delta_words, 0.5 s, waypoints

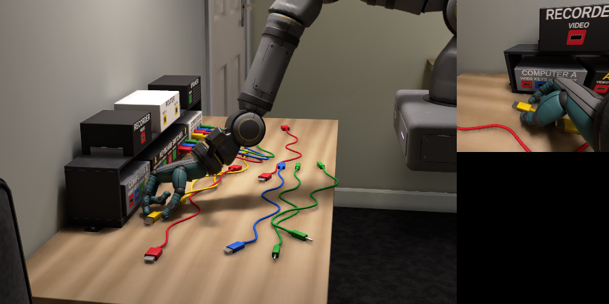R -127 392 1006, -28 69 -66, -92 0 39, 13, tips 13 21 105, 13 57 106, 6 36 63. Base. Camera 1165, 0 28 96, 100 1 0

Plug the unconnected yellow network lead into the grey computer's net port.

R down 3 tipaway 0 close 9t500506500i500494500m500500500 B500500500
